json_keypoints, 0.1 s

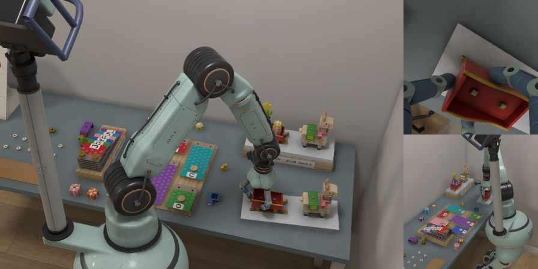R 242 -327 67, 2 1 -100, 11 -99 0, 53, tips 0 -29 144, 34 14 146, -35 15 146. Base. Camera -800 -402 1354, 69 18 -70, 25 -97 -1
{"arm": {"points": [238.8, -328.2, 187.0, 237.9, -291.1, 67.2, 245.5, -363.7, 66.9], "thumb": [0.0, -29.0, 144.1], "index": [33.8, 14.4, 145.6], "middle": [-34.7, 15.0, 145.8]}, "base": [0.0, 0.0, 0.000]}

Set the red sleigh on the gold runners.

{"arm": {"points": [239.2, -328.9, 185.0, 239.1, -299.2, 65.1, 245.3, -357.4, 65.0], "thumb": [0.0, -28.0, 143.1], "index": [18.8, 11.4, 141.6], "middle": [-19.7, 12.0, 141.8]}, "base": [0.0, 0.1, 0.000]}
